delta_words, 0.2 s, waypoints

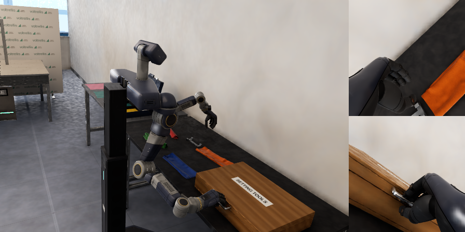R 291 874 1149, 65 67 36, 59 -74 32, 6, tips 16 35 125, 21 56 126, 4 57 126, -12 57 122, -28 60 109. L 314 756 1846, -7 100 -5, -93 -9 -36, 28, tips 15 -25 124, 21 -69 125, 4 -68 125, -12 -69 122, -28 -71 109. Base. Camera 1799, 3 35 94, 100 -8 0

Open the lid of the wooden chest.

R right 1 up 1 close 6t500509497i499495498m500498499r500500500l500498500 L right 0 tipaway 0t500500500i500500500m500500500r499500500l500500500 B500500500
